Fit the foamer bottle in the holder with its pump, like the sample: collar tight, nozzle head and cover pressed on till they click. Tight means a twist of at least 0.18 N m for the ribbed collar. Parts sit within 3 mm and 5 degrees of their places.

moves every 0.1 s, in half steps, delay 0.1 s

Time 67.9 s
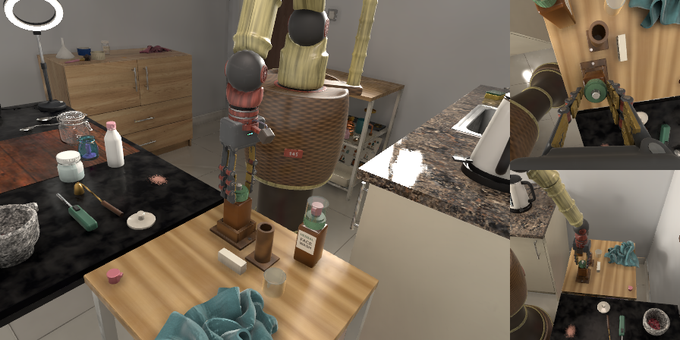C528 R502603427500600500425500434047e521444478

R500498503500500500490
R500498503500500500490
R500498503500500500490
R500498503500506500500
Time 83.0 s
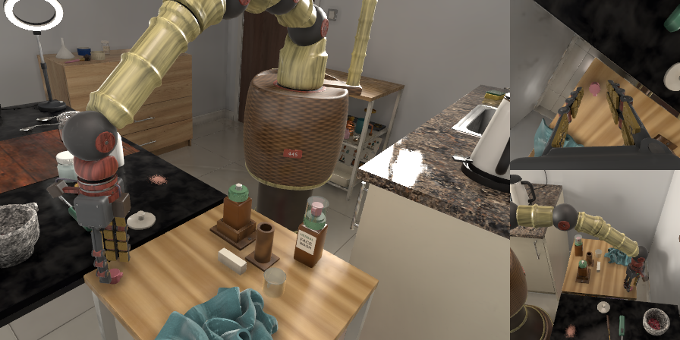C528 R440627383500600500507500600050e489500457

R503522503500500500500
R503508503
hold
hold
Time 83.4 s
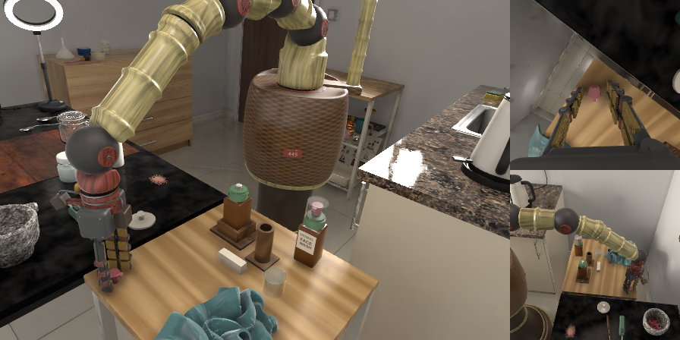C528 R440631383500600500507500600043e489503456

R503496503500500500474
hold
Re498506490
hold
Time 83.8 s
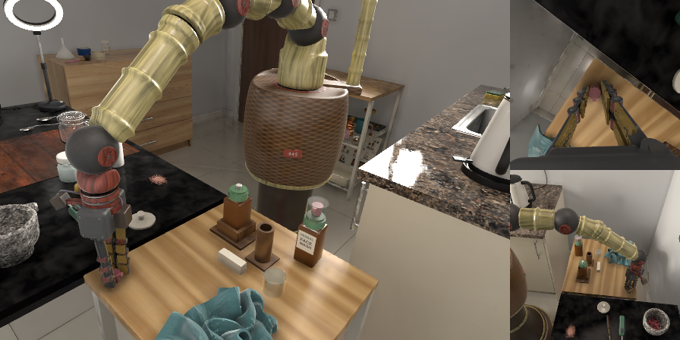C528 R440631383500600500507500600024e489503456

hold
hold
hold
R503496503499500501490
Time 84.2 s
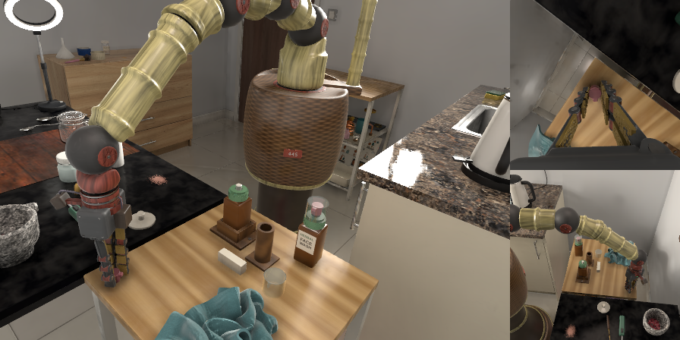C528 R440631383500600500507500600023e488502456

hold
R501496501500500500500
R501496501
hold
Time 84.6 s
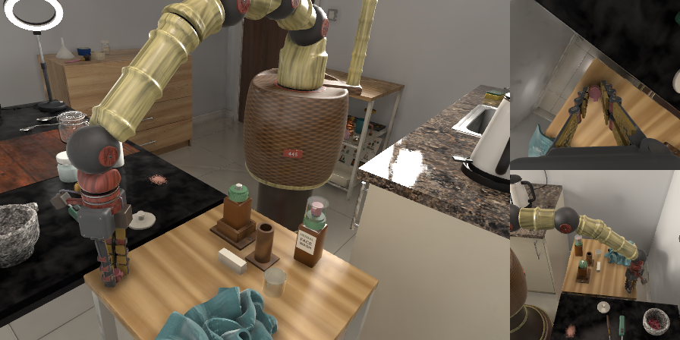C528 R440631382500600500507500600023e488502456

hold
hold
R504470504500498500500
R510442507500496500500
R532420522500490500500
